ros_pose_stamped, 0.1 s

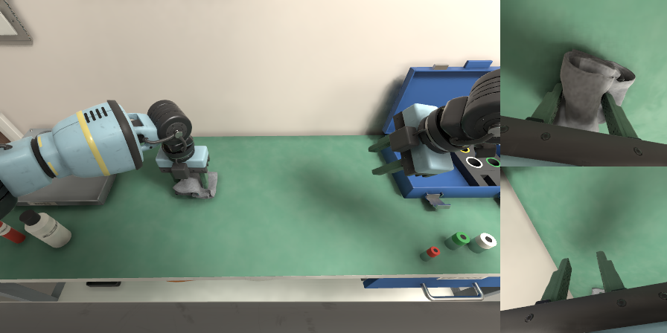R 463 -261 1026, 37 25 -90, -92 -1 -38, 38. L 516 151 870, 0 -5 -100, -5 -100 5, 57. Base. Head 0 50. Camera 139 -2 1394, 64 0 -77, 0 -100 0
right_pose: {position: {x: 0.4627, y: -0.2614, z: 1.0257}, orientation: {x: -0.708, y: 0.668, z: -0.051, w: 0.222}}
right_gripper: {position: 0.0383}
left_pose: {position: {x: 0.5157, y: 0.1507, z: 0.8698}, orientation: {x: 0.999, y: -0.025, z: -0.001, w: 0.023}}
left_gripper: {position: 0.0568}
base: {forward: 0.0000, left: 0.0000, turn_left: 0.000}
head: {pan: -0.001, tilt: 0.879}

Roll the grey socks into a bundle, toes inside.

right_pose: {position: {x: 0.4636, y: -0.2606, z: 1.0264}, orientation: {x: -0.708, y: 0.668, z: -0.052, w: 0.222}}
left_pose: {position: {x: 0.5158, y: 0.1613, z: 0.8618}, orientation: {x: 1.000, y: -0.024, z: -0.007, w: 0.006}}
left_gripper: {position: 0.0468}
base: {forward: -0.0001, left: 0.0000, turn_left: 0.000}
head: {pan: 0.002, tilt: 0.878}
